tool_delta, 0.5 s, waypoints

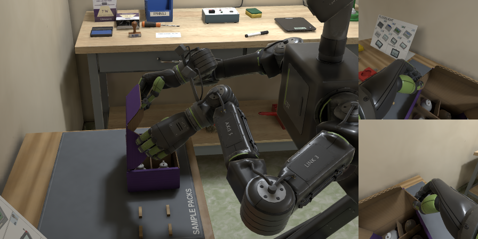R -114 579 1097, -50 67 -55, -78 -7 63, 0, tips 17 40 124, 21 55 126, 5 52 125, -11 46 120, -28 50 110. L -88 580 896, -61 68 41, 61 6 79, 0, tips 16 -42 124, 21 -57 126, 4 -54 125, -12 -47 120, -27 -52 110. Base. Camera 754, 0 50 87, 100 0 0

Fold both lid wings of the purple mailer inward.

R501486500518500483539t499478500i500524499m500518500r499528502l500524500 L501513501483501515539t499523500i500476498m500482500r500473501l500479500
